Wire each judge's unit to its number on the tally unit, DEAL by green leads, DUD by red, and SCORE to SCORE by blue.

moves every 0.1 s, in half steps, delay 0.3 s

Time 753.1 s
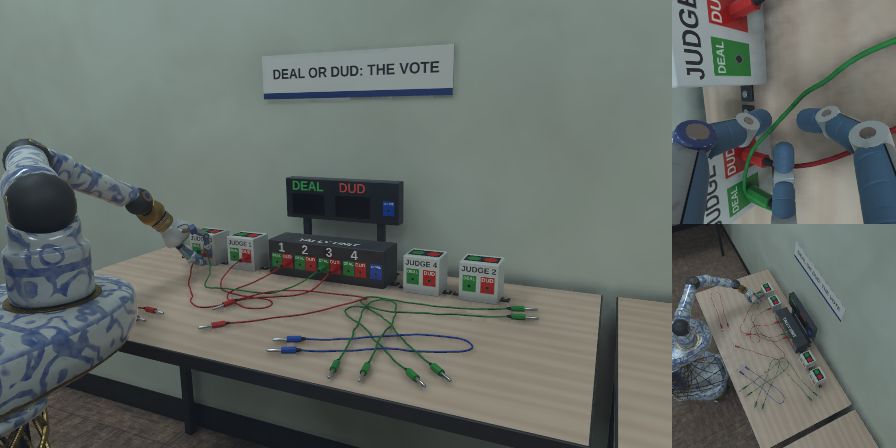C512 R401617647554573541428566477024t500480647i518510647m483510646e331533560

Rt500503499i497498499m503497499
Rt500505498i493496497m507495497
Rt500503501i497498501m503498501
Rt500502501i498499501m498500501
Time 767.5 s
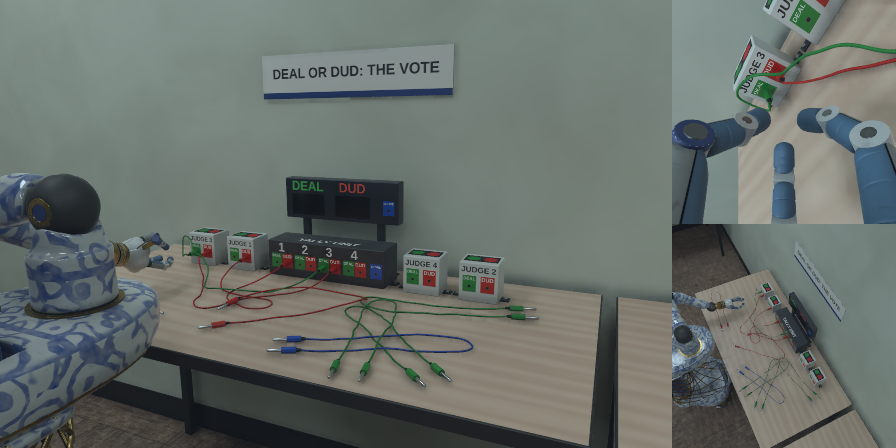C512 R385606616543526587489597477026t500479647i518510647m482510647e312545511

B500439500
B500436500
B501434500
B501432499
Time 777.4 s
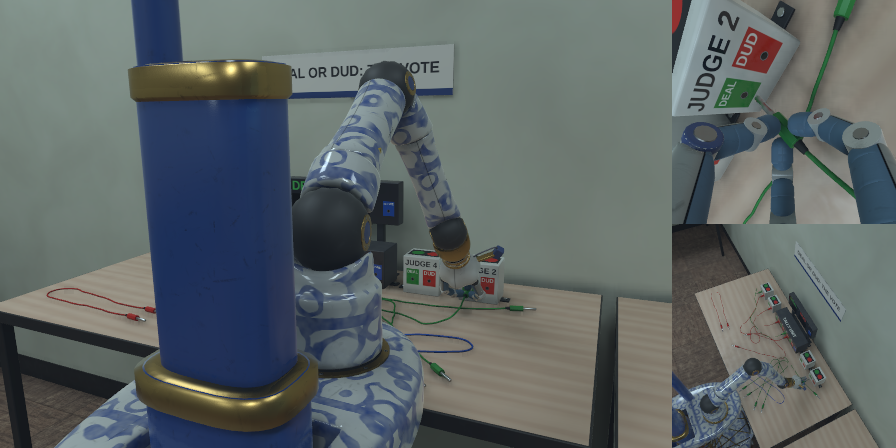C512 R574615559531572562468569435010t500488644i512505644m488505644e522500493

R490500521493502483500
R498498514494502485500
R504498512495500489500m513499493e461518517
R506498515e481514511
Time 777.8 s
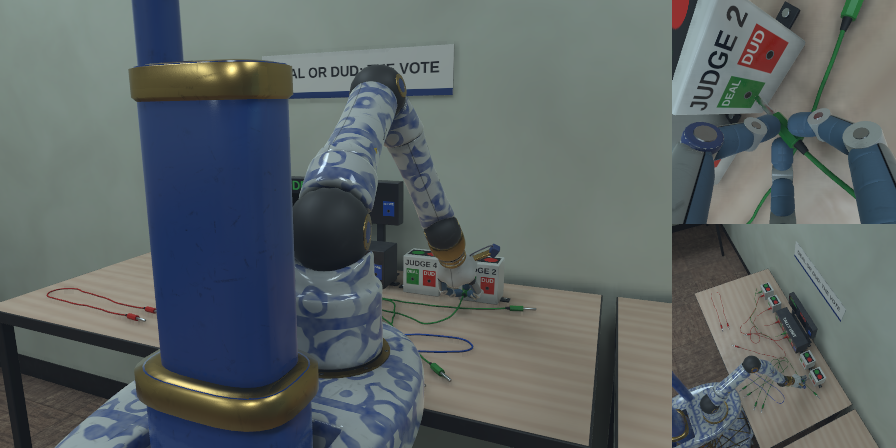C512 R573615562536572559472569433010t500488644i512505644m488505644e514503497

R508498514
R504500509
hold
Ri486498493
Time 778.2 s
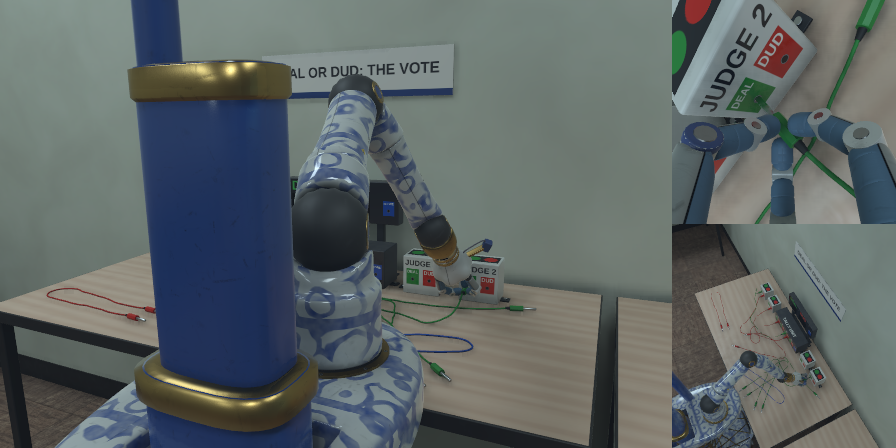C512 R574615565541571557476569431010t500488644i512505644m488505644e509505500

hold
hold
hold
hold
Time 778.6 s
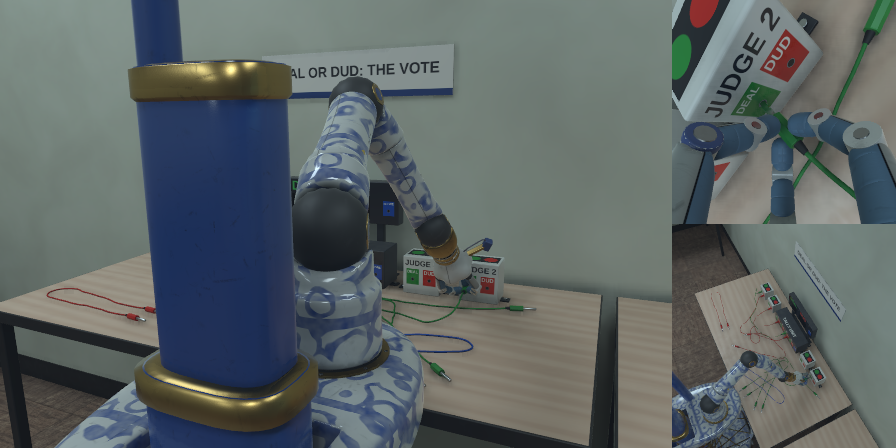C512 R574615566541571557476569431010t500488644i512505644m488505644e509506500

hold
R498498501
Rm514499493
hold
R500500500t500504497i492497496m509497496
R500500500502500503500t500506496i489495494m511495494
R503500500508500514500t500509495i485493491m515493491
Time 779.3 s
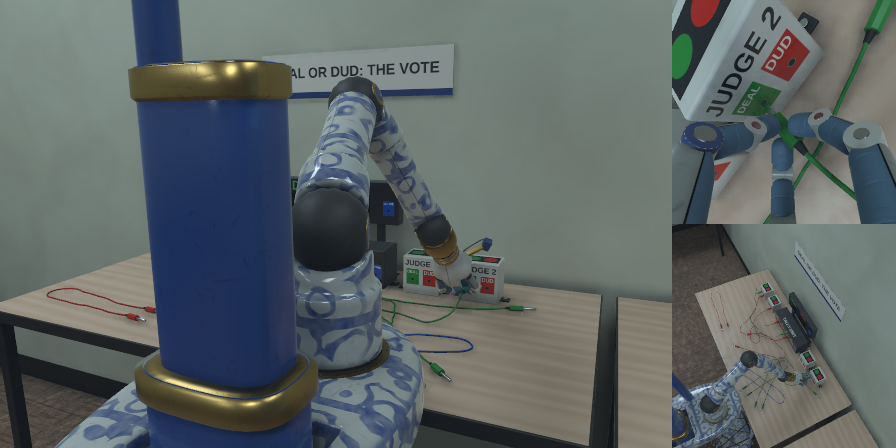C512 R574615566541571557476569431010t500488644i512506644m488505644e509506500

R506502501513500525500i483493490m517493490
R508500501516500533500t500505498
R508500501513500530500i483493490
R506498505505498507500i482493490m516496492
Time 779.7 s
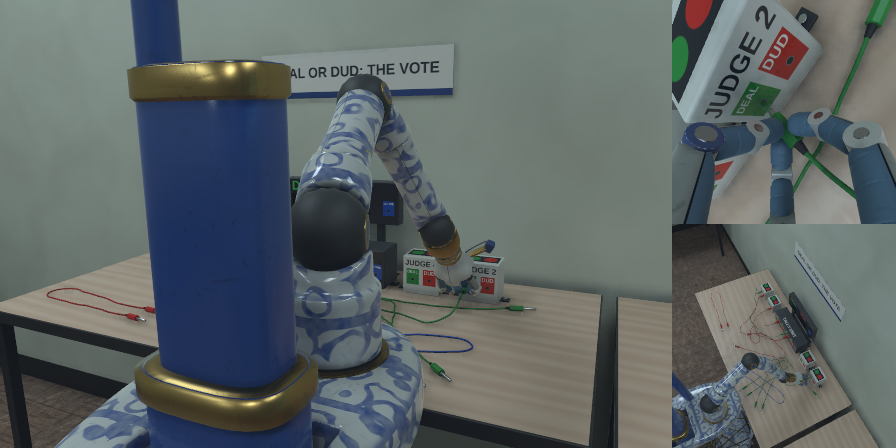C512 R574615566534572561469570435005t500493641i512505643m489503643e518504497

R500498507492498481500i482494490m516496491
R497500509484500470500t500502499i483496490m517496490
R498498511483500473500
R502500510495500493500t500501500
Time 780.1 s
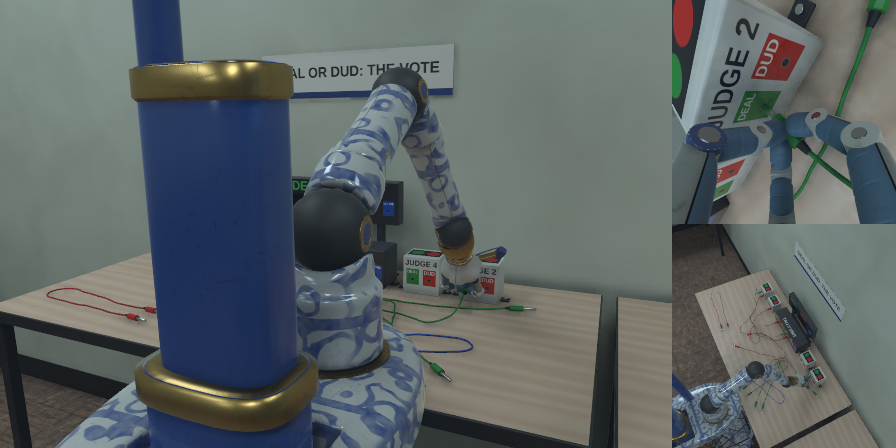C512 R575615567528572564464569438004t500494641i511503643m489503643e527503493

R506500505510500515500i482496490m518496490
R507498503510500515500
R502500503505500507500m518496490
Rm518496489
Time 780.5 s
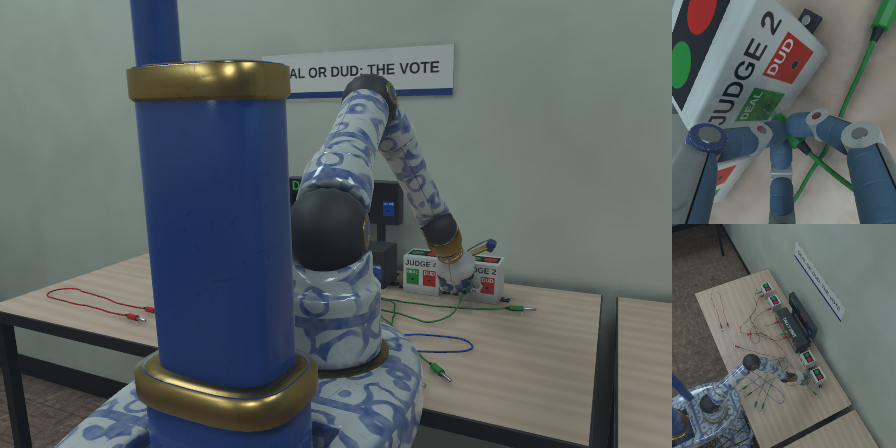C512 R575615568534572560469569435004t500494641i511504643m489504643e519504497

hold
Rt500501500i486496493m513496493
R498500501t500500499i495499498m505499498
Rt500499500i501500500m499500500
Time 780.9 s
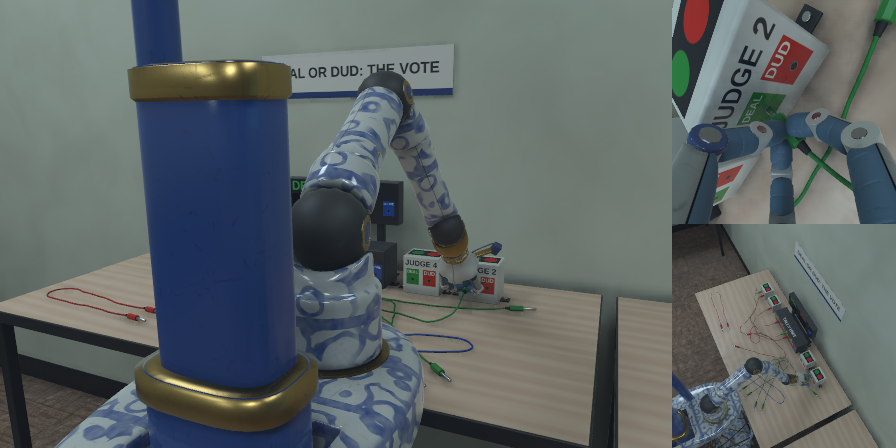C512 R575615568532572562467569436004t500494641i511504643m489504643e521504496

R497500500t500498500i501501500m499501500
R496502498502500499500t500498500i501501500m498502500
R493506490513500494500t500497500i501502500m498502500e479512515
R490510485525498487500
R490510482530498484500
R491508480533500484500i499502499
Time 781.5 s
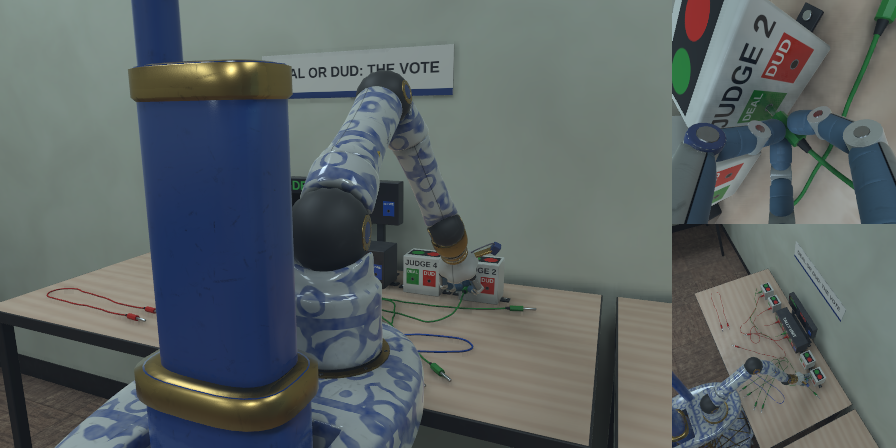C512 R575615568532571562467570437007t500492641i514504644m488504643e521504496

R490508478535500483500t500501500i498502499e467560533
R491508480533500482500t500491505i501504502m498504503e464572535
R491508484533500482500t500496503i497501500m503501500e475574530
R494506487532500483500t500499501i495499499m505499499
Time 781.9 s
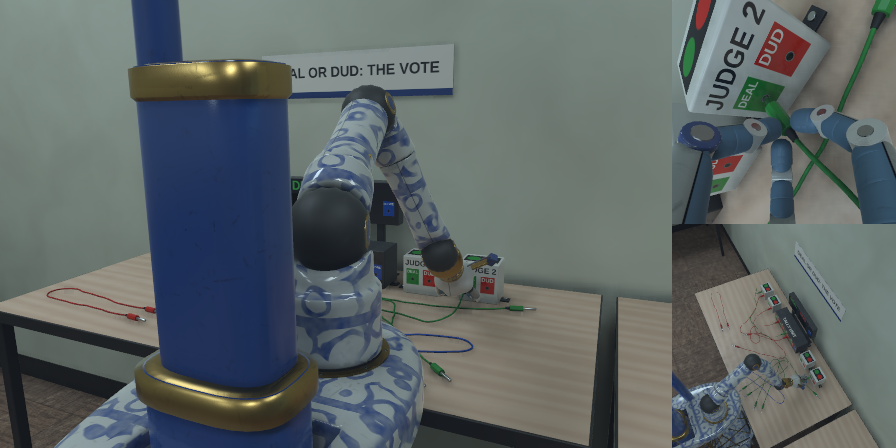C512 R573616564538551577476586455012t500489642i515506644m486505643e512514503

R499504491520500491500t500498502i502501502m499501502
R499502496t500503499i496497498m505497498
Rt500496502i503502503m496502503
Rt500500501i501501502m500500502
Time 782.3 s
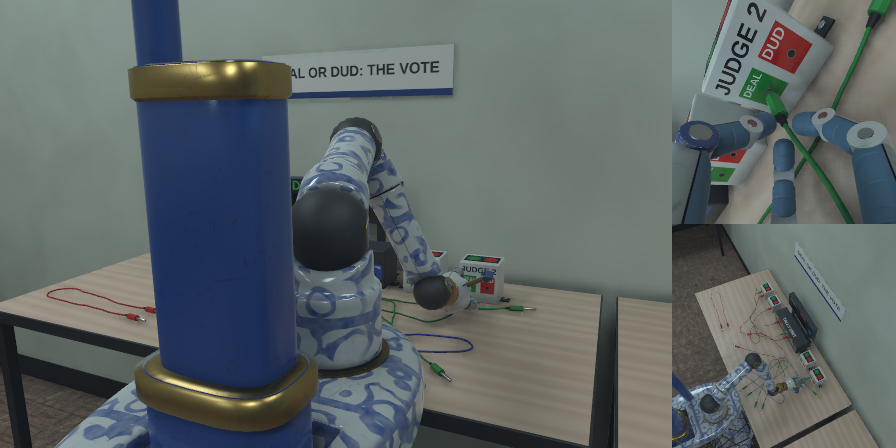C512 R571617561543530585487595473013t500485645i513508644m488507644e509525507

Rt500502501i500500502m500500502
Ri497498501m503498501
Rt500505500i496498500m504498500
Ri496498500
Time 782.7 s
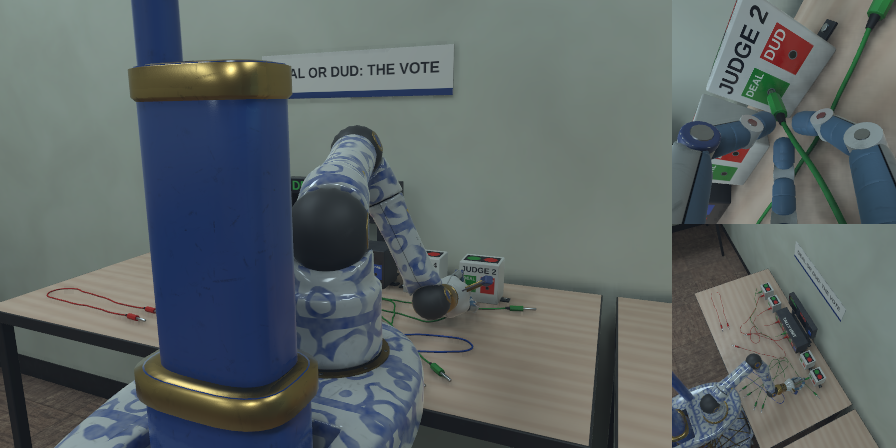C512 R571617561543526586488596477016t500484646i514508646m487507647e509527508

Rt500508496i489494493m512493493
Rt500501501i498499500m501499500
Rt500504498i494496496m506496496
R500498500i494497497m505497497
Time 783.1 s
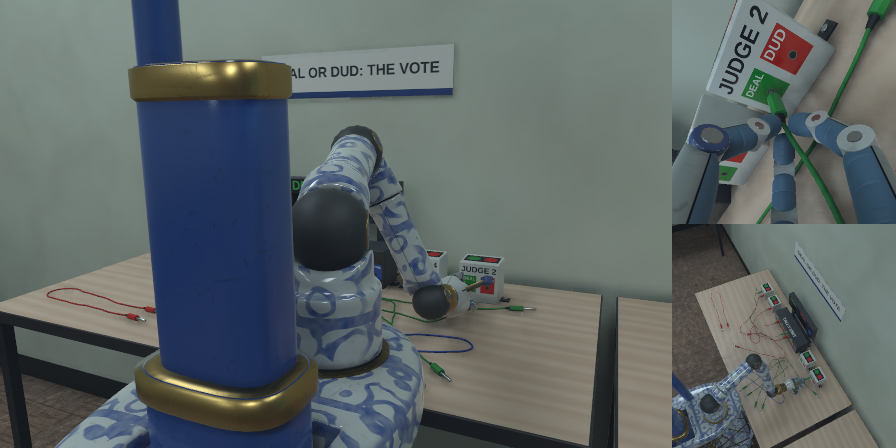C512 R571617561543526586488596477004t500490646i509505646m493504646e510527508

R505498511t500504498
R511496519
R513496525
R512496528
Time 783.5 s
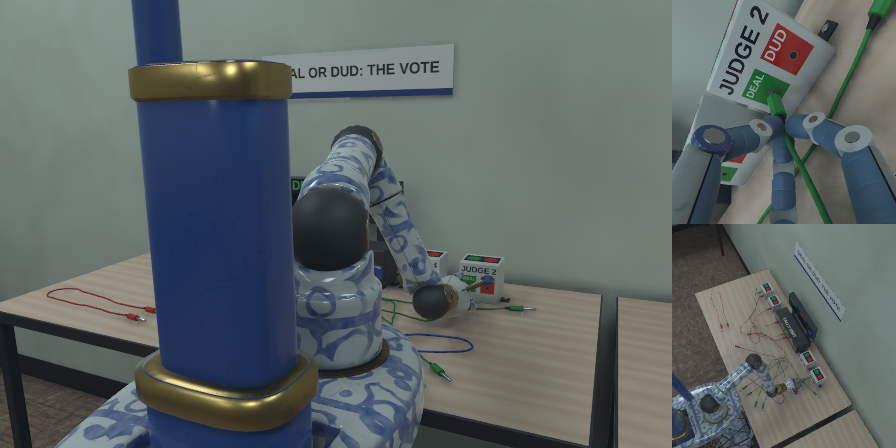C512 R572617561543526586488596477001t500491645i509505646m494503645e510527508

R514496527
R513496525
R510498522
hold
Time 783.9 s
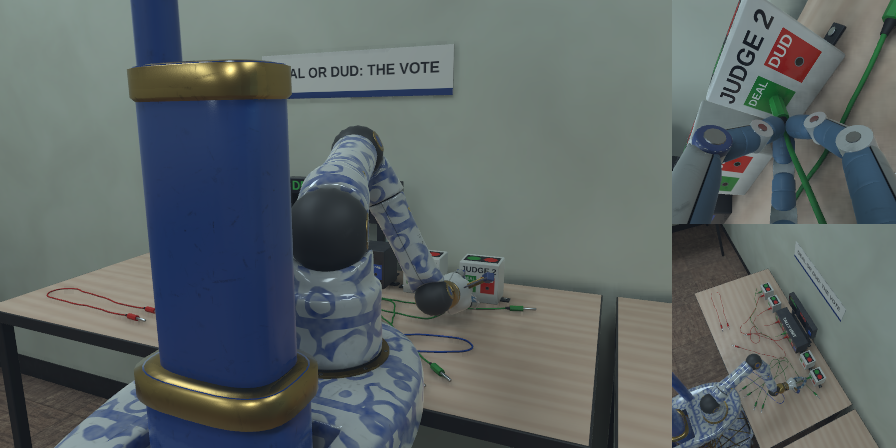C512 R573617565543527586487596476001t500492645i509505645m494503645e510527508

Rt500503499i492495497m506496498
Rt500504498i491494496m508495497
R507498517t500505498i490493496m509494496
R504498509i489493495
R500500503t500506497m510494495
R499500498t500501499i494496497m505497498
R499500498t500493501i502501500m495503501
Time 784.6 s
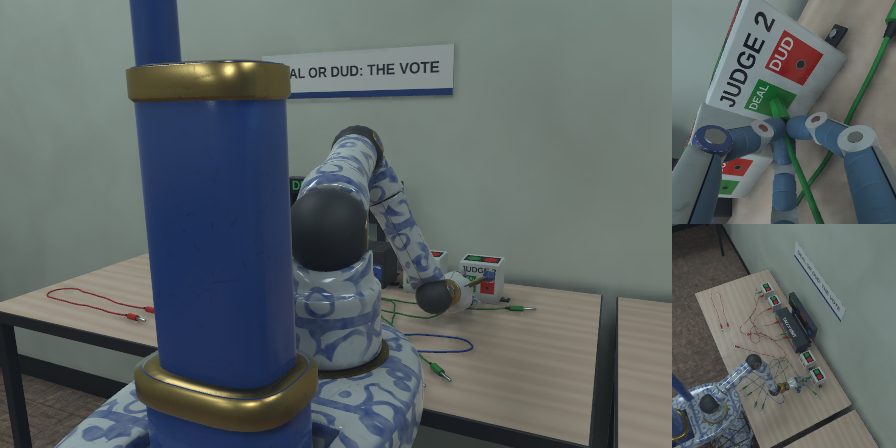C512 R574617565543527586487596476001t500493645i509506645m494504644e510527508

R498498497t500488501i508505501m489507502
R495494493t500487502i510505502m487507502
R490474478t500492501i510504501
R483454465i504502500m496502500e488452489
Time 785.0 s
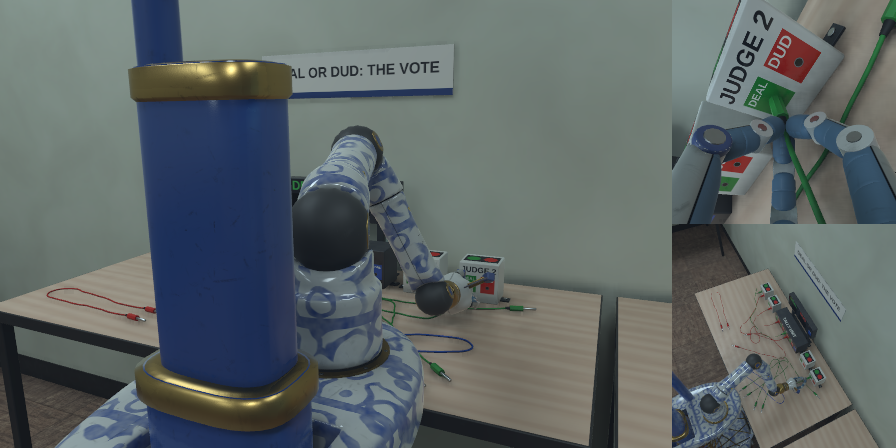C512 R573617564543527586487596477005t500489645i510506645m493504645e510527508

R479444459m499501500e489442484
R479448463i499500500e490446482
R488466476
hold
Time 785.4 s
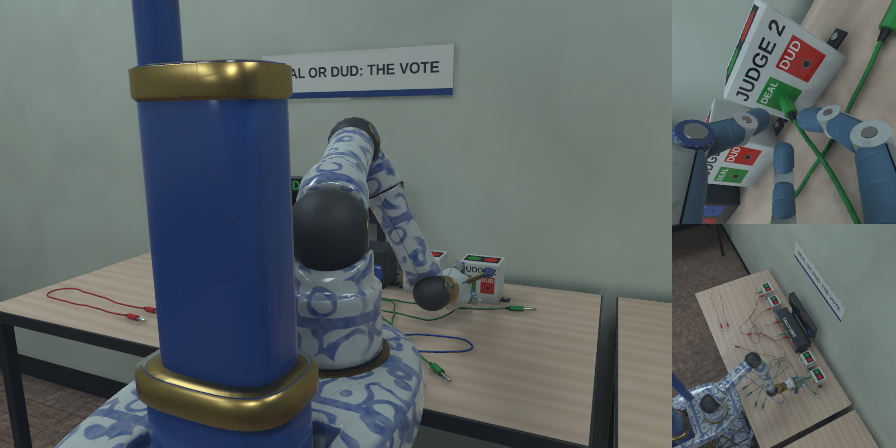C512 R571611560543526586488596477027t500479647i519511647m482510647e508522507

hold
R500500500
hold
B500505500
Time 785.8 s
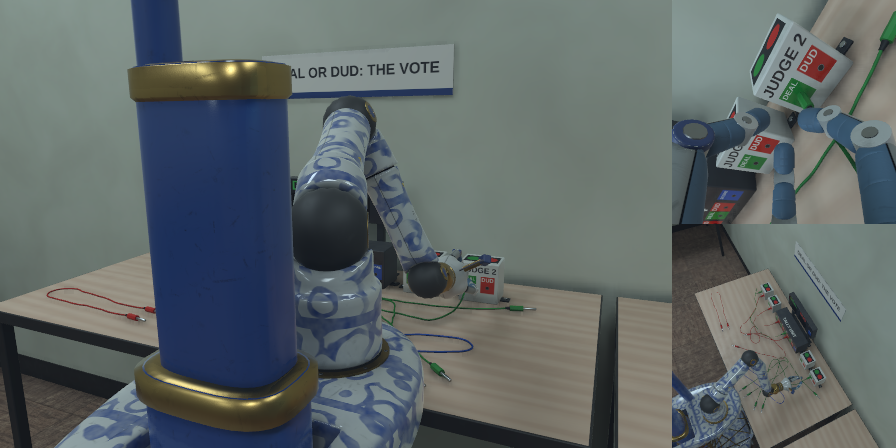C512 R568604554543526586488596477026t500479647i518511646m482511646e506514504

B500515500
B500526500
B500535500
B500541500
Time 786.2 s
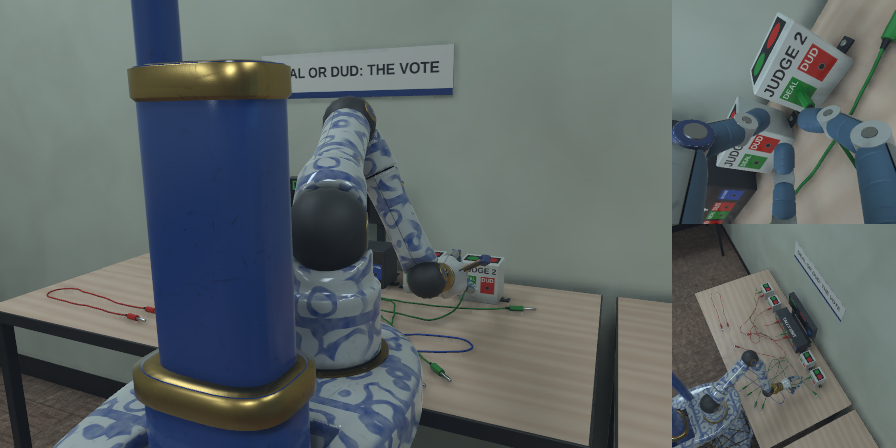C512 R566604555543526586488596477026t500479647i518511646m482511646e504514505

B501546500
B501549500
B500549500
B500545500
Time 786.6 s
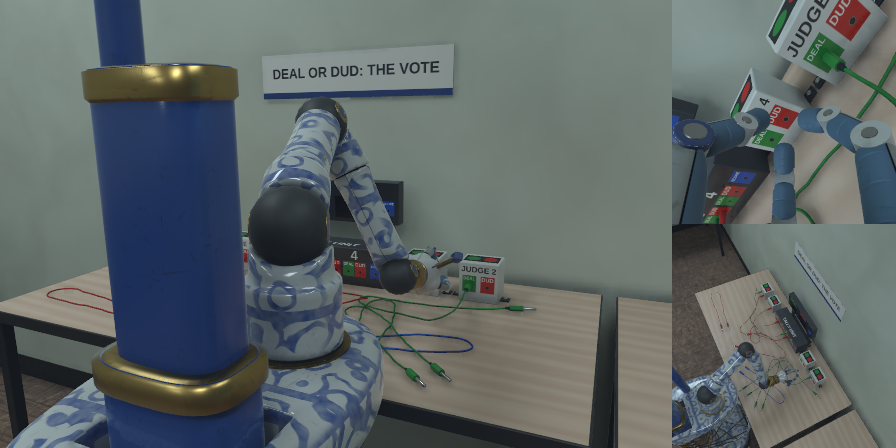C512 R551604563543526586488596477026t500479647i518511646m482511646e489514513

B500539500
B500532500
B500524501
B500514501
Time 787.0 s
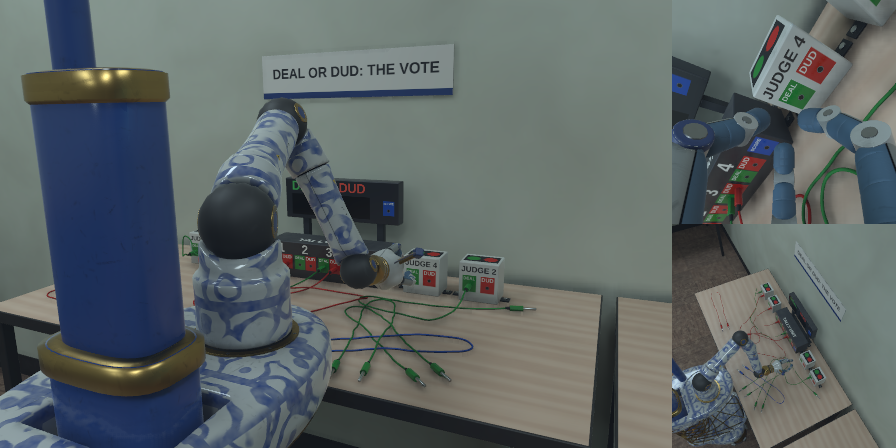C512 R533604572543526586488596477026t500479647i518511646m482511646e471514522

hold
hold
hold
hold
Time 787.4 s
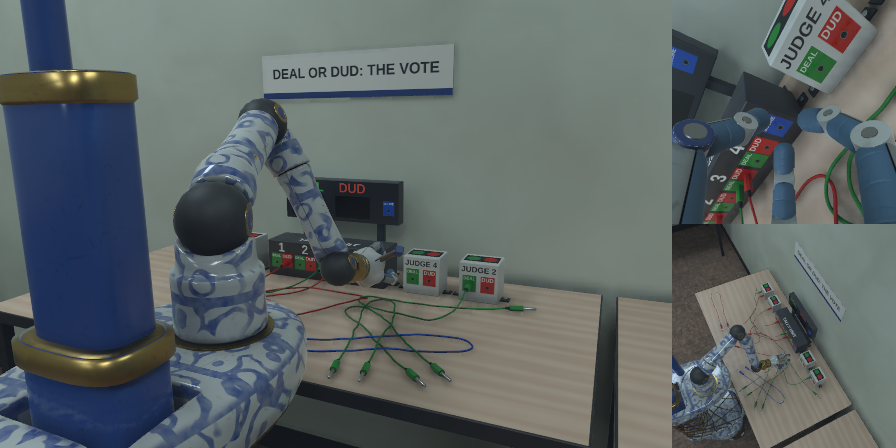C512 R526604575543526586488596477026t500479647i518511646m482511646e465514525

R521500492495506503500
R549500483489514505500
R571500475484522509500
R584500471480530514500
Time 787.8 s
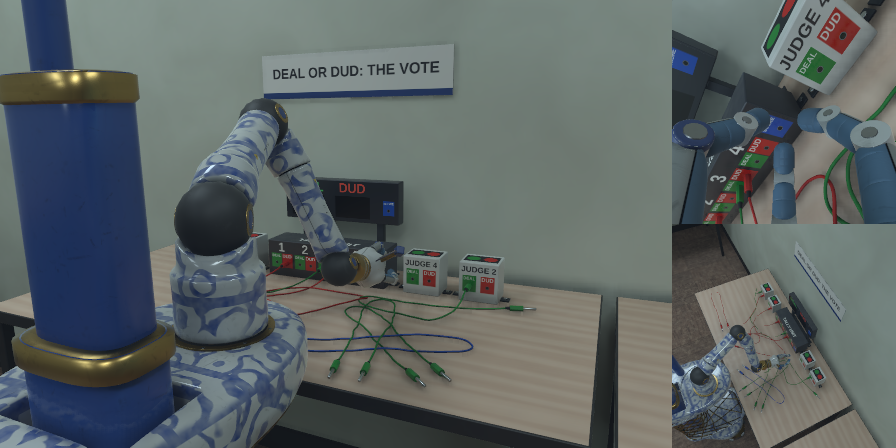C512 R527604575543527586487596476026t500479647i518511646m482511646e465514525

R592500468478536518500
R594500467475538520500e529462475
R594500467474540523500e535466473
R596498467477542526500e541476474
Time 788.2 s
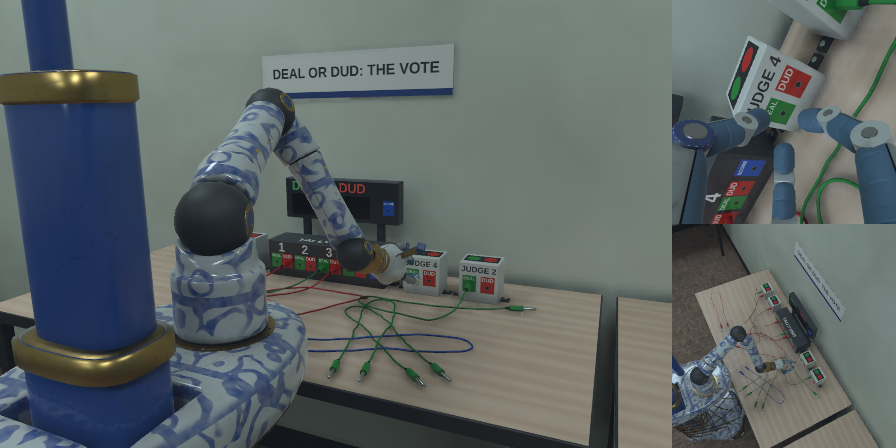C512 R546605569557543570472590467026t500479647i518511646m482511646e470508521

R598500469479540526500e552486473
R596502467481538525500e567496473
R596508467484536526500
R589518470487530524500
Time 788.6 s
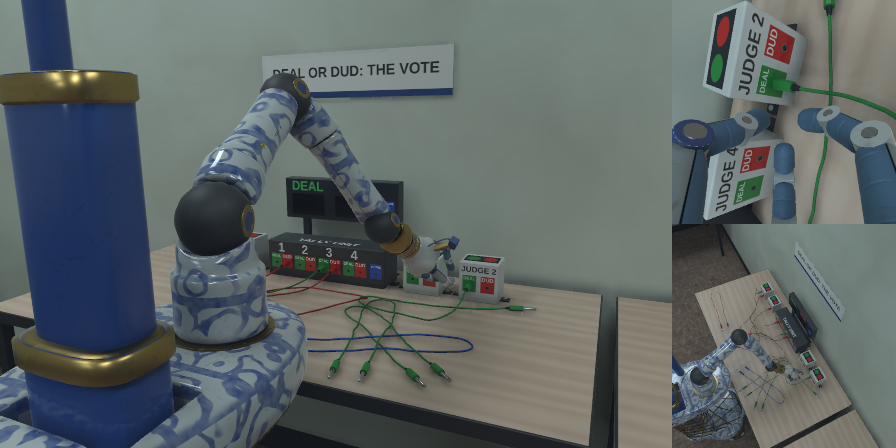C512 R567606561563564543446577465026t500479647i518511646m482511646e480502516

R570532478491520516500
R544540486
R521528492
R506510498500500500500
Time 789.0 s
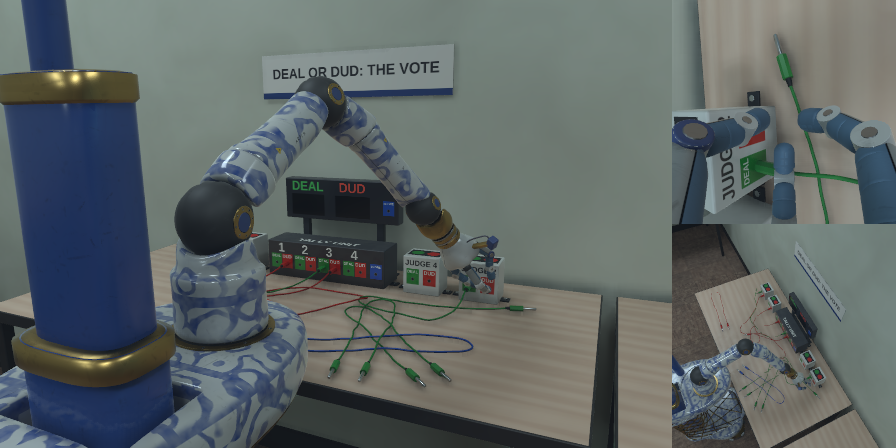C512 R586610555559577523428563472026t500479647i518511646m482511646e496507511

hold
hold
R525514507
R547528516
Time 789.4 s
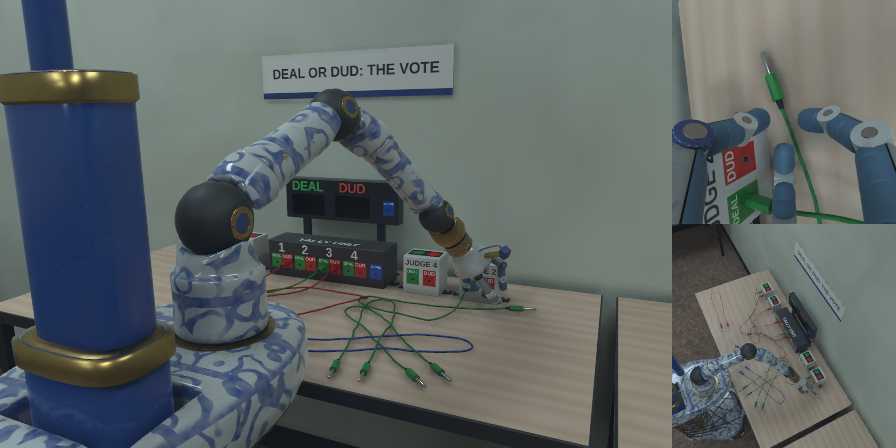C512 R589614554559578522427563472026t500479647i518511646m482511646e499511511

R554536518
R546532517
R531526510
R516520506
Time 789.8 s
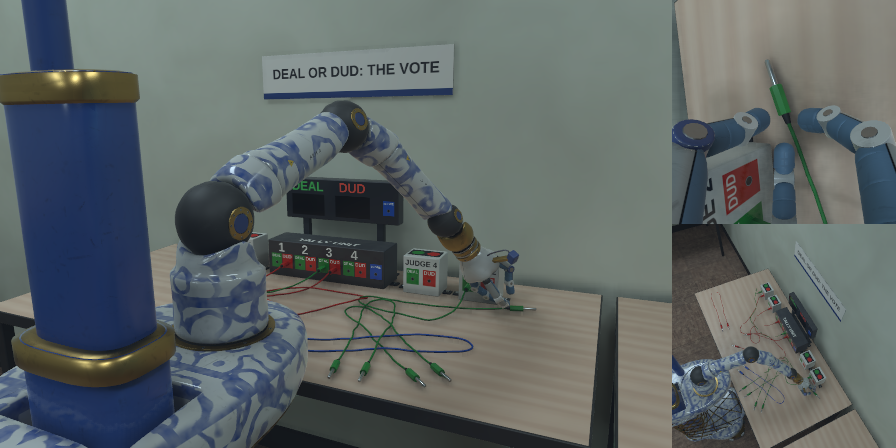C512 R597619557559578522427562472026t500479647i518511646m482511646e506519510

R507512503
R503510501
hold
Rt500503500i499501502m500501502
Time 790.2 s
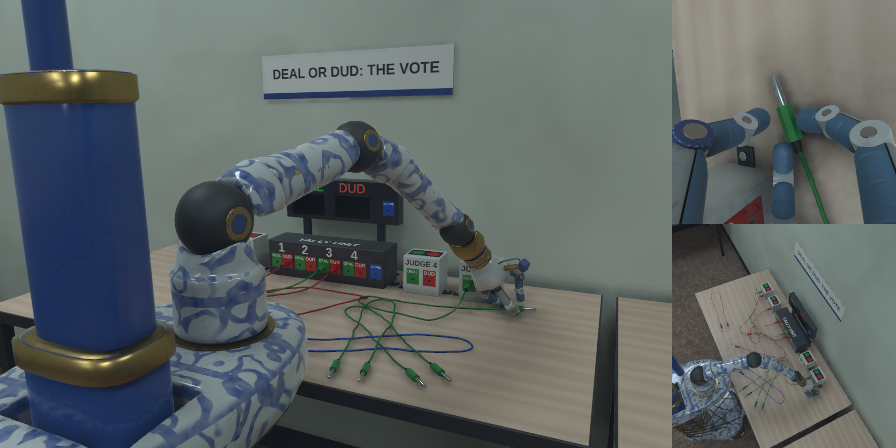C512 R601623559559578522427563472024t500479647i518509646m483509646e509526509

Rt500503499i499501500m501501500
R502508499t500506497i494499498m506499498
Rt500509496i489496495m511496495
R500506500t500506498i492498498m508498498
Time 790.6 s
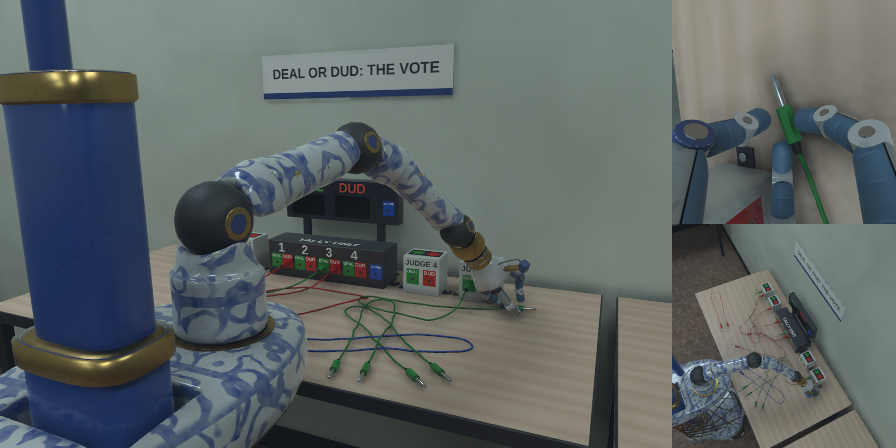C512 R601623559559578522427563473021t500481647i516507646m484507646e509526509

Rt500505499i491498497m509498497
R500504500t500503499i490498496m509498497
Rm509498496
hold
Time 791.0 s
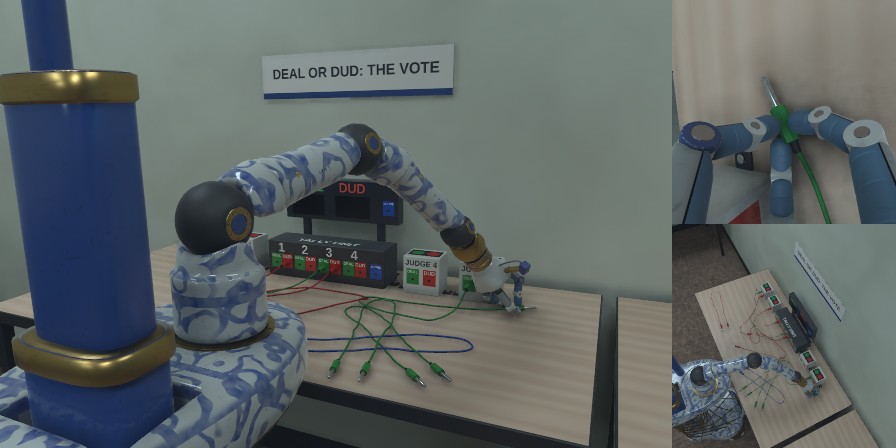C512 R601624559559578522427563473012t500488644i514504645m487505644e509526509

hold
R500494500
R499484498
R499466498
R500456500
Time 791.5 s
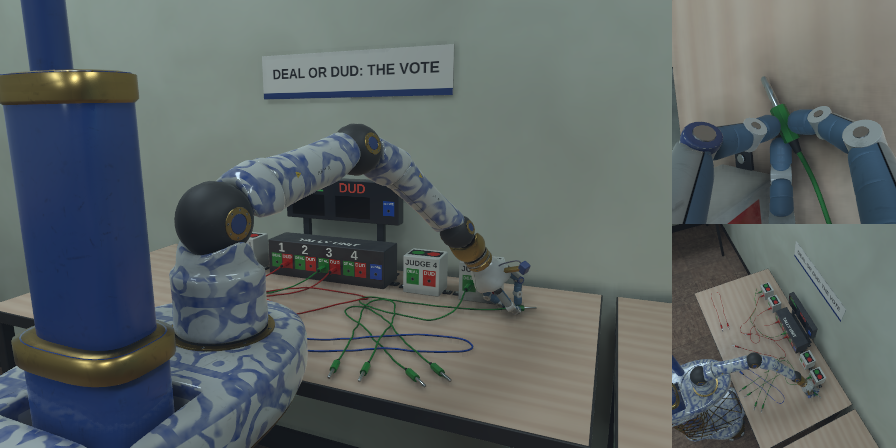C512 R601624559559578522427563472010t500489643i514504644m487504644e509526509

R500470500
hold
hold
hold
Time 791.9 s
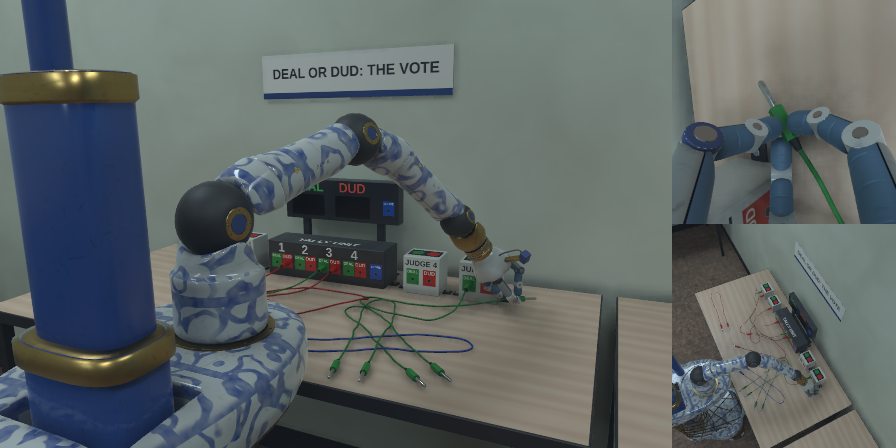C512 R601617558559578522427563472009t500490643i513504644m487504644e509521508

hold
R516502474502492499500
R531504447502484499500
R539504434502482499500
R538506435502482499500
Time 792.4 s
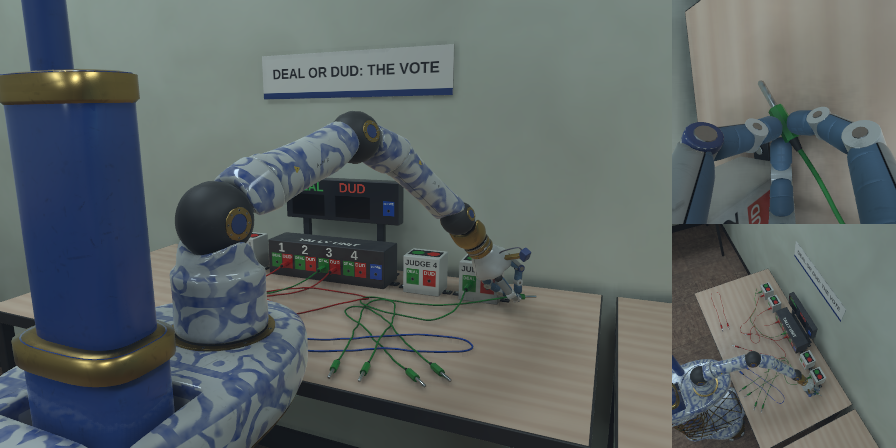C512 R602617557559577524428563471009t500490643i513504644m487504644e510520506

R538506435502480499500
R538504435502480499500
R537504438502480499500i491499496e558512391
R537508438502480499500e556526378
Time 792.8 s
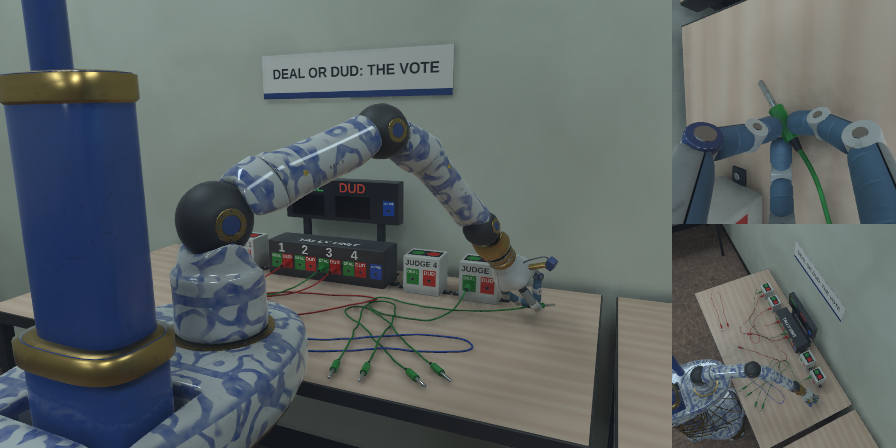C512 R611618543556577532434564462009t500490643i513504644m487504644e523517489

R538506435502482499500e553540373
R535506439503482498500e541550374
R524512461e524546415
R510520486502496499500e512534468
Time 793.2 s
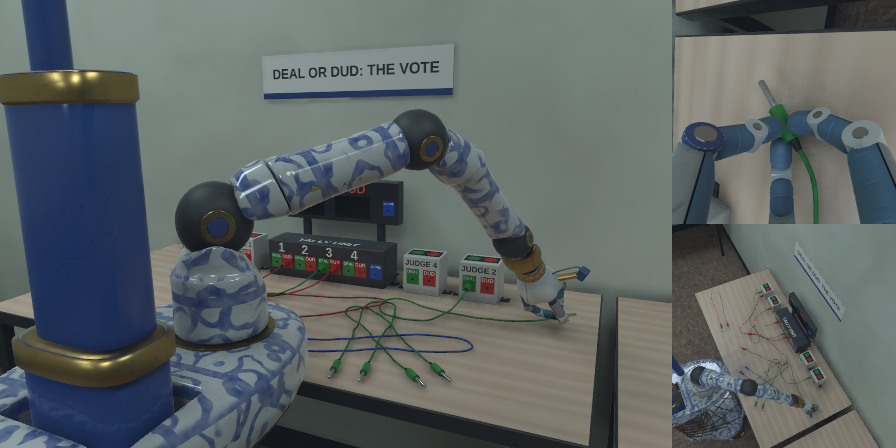C512 R617619532552576539439565454009t500490643i513504644m487504644e532520472

R500520500e505520494
R499514498i493499497m507499497e503512498
R499506498i498500499m502500499e502506499
Rt500499500i501500500m499500500
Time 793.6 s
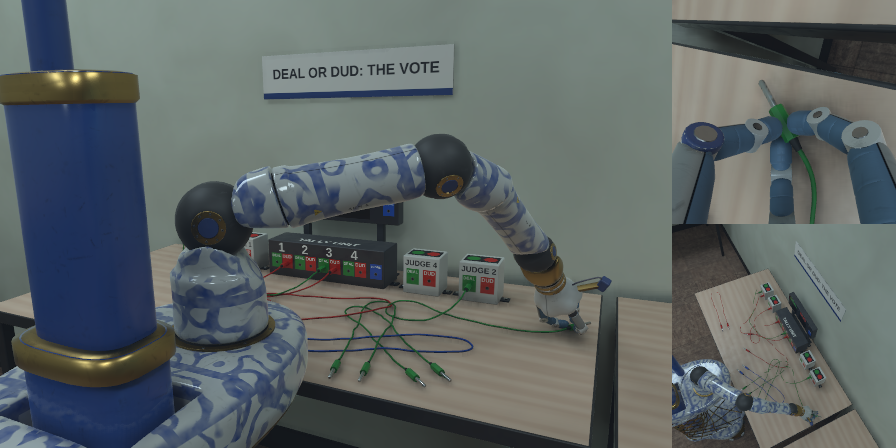C512 R622623525550575544443566451009t500490643i513504644m487504644e538530455

Rt500498500i501501500m499501500
Rt500498500i501502500m498501500
Rt500498500i501502500
Rm499501500
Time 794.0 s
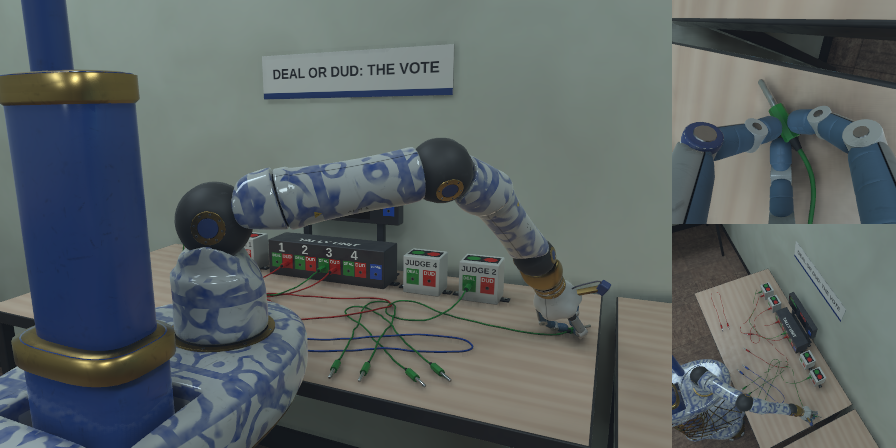C512 R622623525550575544443566451012t500489643i515504644m486505644e538530455

R496492498
R488484496498504501500m500502500
R471478493497518502500m500501500
R459472487496532505500t500498501
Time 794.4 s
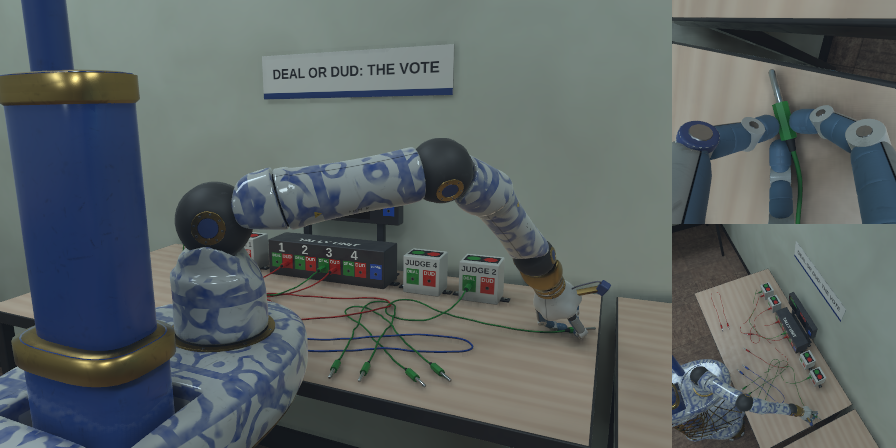C512 R621623525550575544443566451015t500487643i515506644m485505644e538529455

R460460481498536504500t500497501i501501501m499501501
R466458480498532504500t500495502i502503501m498502501
R480474489497520502500t500495502i502504502m498503502
R492492496t500496502
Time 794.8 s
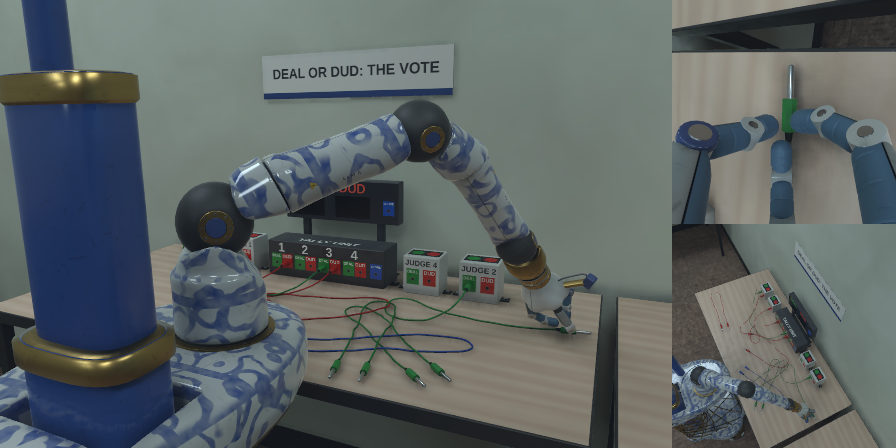C512 R614617522555577533434564462016t500485644i516506644m485506644e528512473

Ri501502501m499502501
R498500501500502500500t500498501m499502501
hold
hold
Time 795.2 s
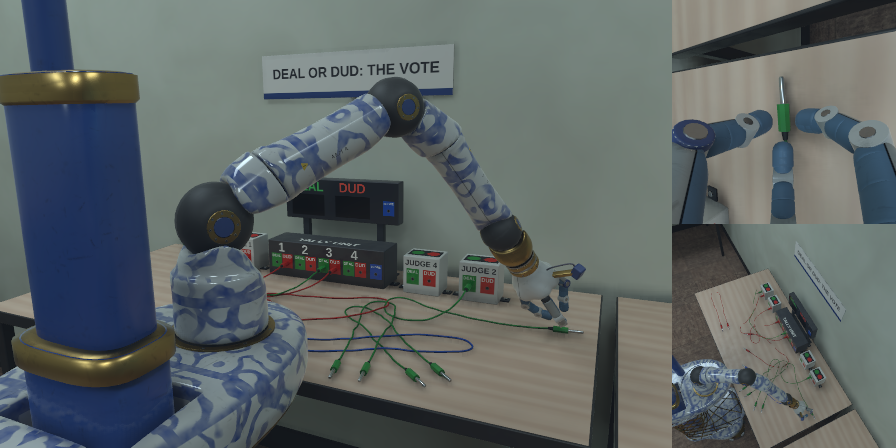C512 R612614520557578527430563467023t500480646i517510646m483509646e524507479

R490494510498518501500
R478488525498538501500
R470480541500560500500
R469476543499576498500
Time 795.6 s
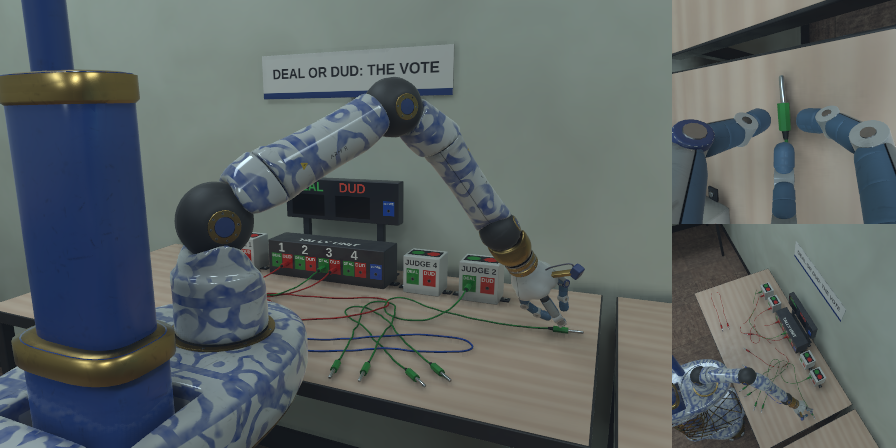C512 R611614521558578524428563471025t500479646i518510646m482510647e521507483

R467476550499584498500
R468484552499580498500
R486510532499556498500
R508534511499530498500
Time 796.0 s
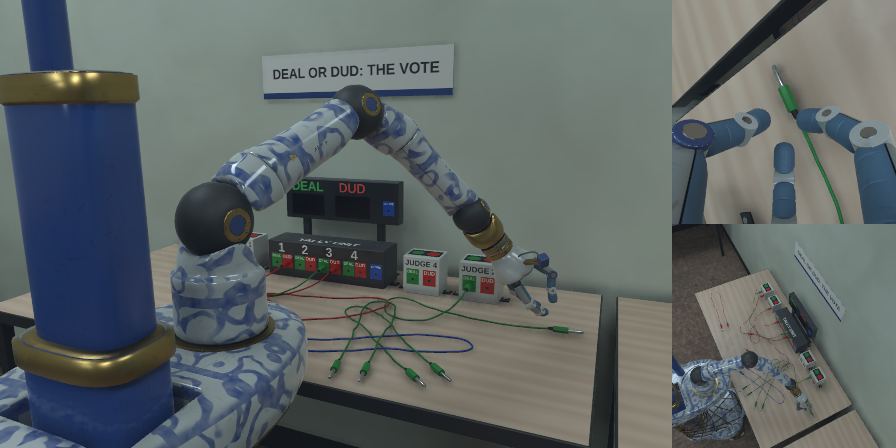C512 R604610529562578492422562510025t500479646i518510646m482510647e506512506

R514528500500512500500
R504510499500504500500
hold
R500500500
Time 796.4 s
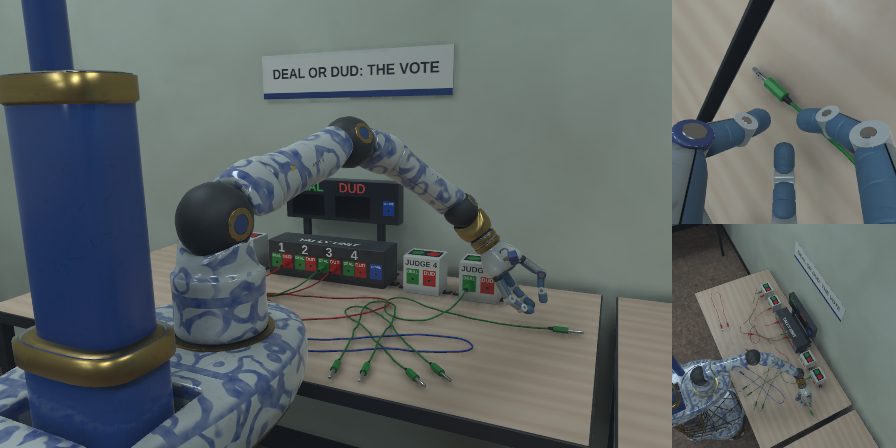C512 R603614532558578475428563530025t500479646i518510646m482511647e506523511

R503502498
R522516490
R542532480
R551540475
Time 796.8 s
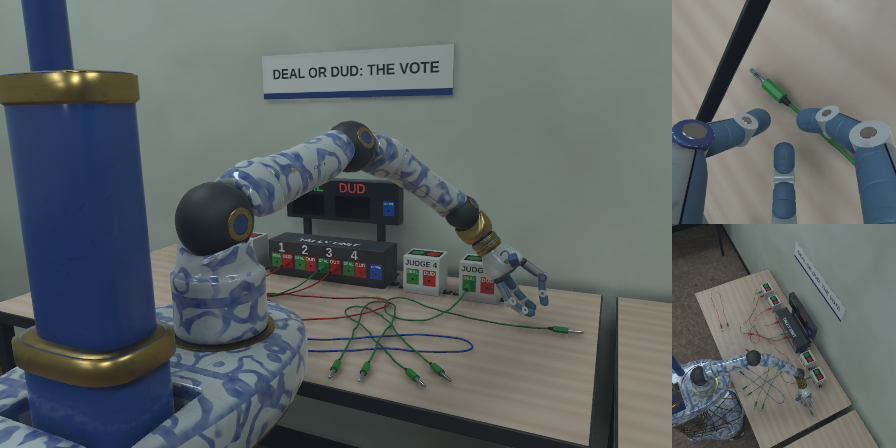C512 R604614532558578475429563531025t500479646i518510646m482511647e507525511

R544536479500500500500
R530528487
R516520491
R505514497
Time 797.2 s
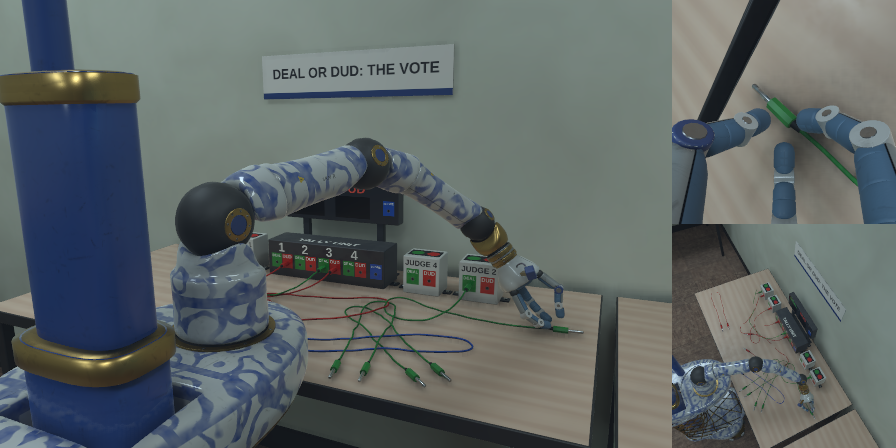C512 R613622528557578474428563531025t500479646i518510646m482511647e515536507

R503512498i501503501m498503501
R503512498i500503501m499503501
Rt500504499i496501500m503500500
R501512497t500507497i492499498m507498498
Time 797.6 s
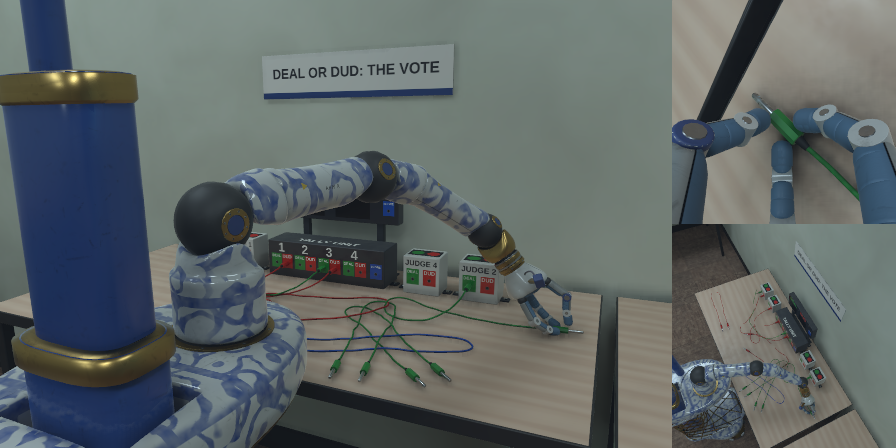C512 R615624527558578475429563531022t500479646i517507645m484507645e516539506

R501510497t500509496i490497496m510497496
Rt500507497
Ri492499497m509499497
hold
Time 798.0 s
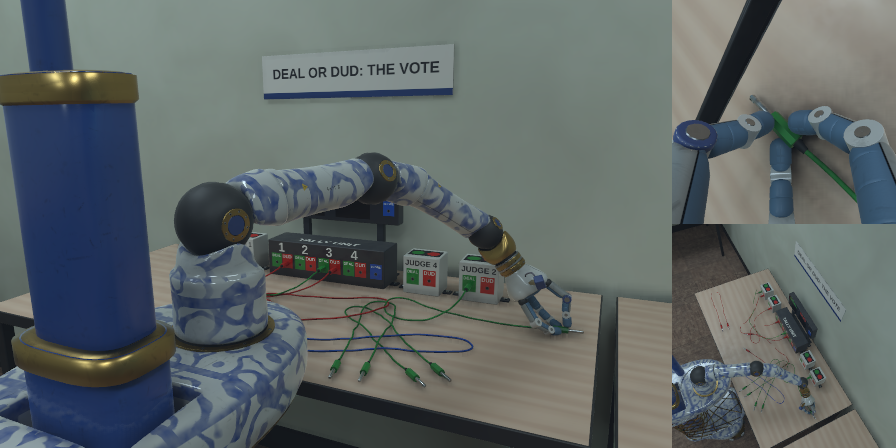C512 R615624527558578475429563531013t500484644i513504644m487504643e516540505

R501508497i492499497
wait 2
R499502498
R499494498
R499478498
R499460498t500502500i491498496m509498496
